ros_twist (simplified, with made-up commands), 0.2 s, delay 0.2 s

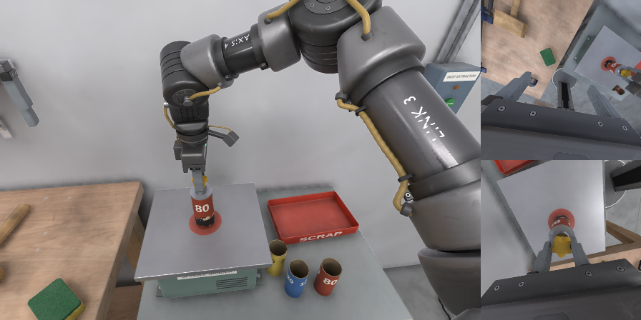R 573 -101 357, 0 0 -100, -95 31 0, 35. L 567 211 582, 0 0 -100, 0 -100 0, 110. Base. Camera 130 -32 754, 74 -30 -61, -37 -93 0

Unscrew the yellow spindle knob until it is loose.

right_twist: {linear: {x: 0.001, y: 0.002, z: 0.005}, angular: {x: 0.00, y: 0.01, z: 1.92}}
right_gripper: {position: 0.000}
left_twist: {linear: {x: 0.000, y: 0.000, z: 0.000}, angular: {x: 0.00, y: 0.00, z: 0.00}}
left_gripper: {position: 0.110}
cmd_vel: {linear: {x: 0.000, y: 0.000}, angular: {z: 0.00}}
